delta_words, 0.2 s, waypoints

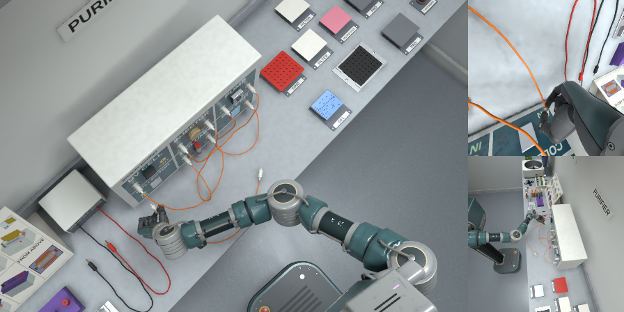R -230 1410 236, -20 46 87, -48 72 -49, 3, tips 18 33 107, 19 57 109, 6 45 63, -10 43 56, -22 42 51. Base. Camera 1483, 1 96 28, 100 -1 0

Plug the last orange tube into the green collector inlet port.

R left 15 down 5 away 25 tipaway 0 close 2t503526482i506476480m500500501r500500500l500500501 B500500500
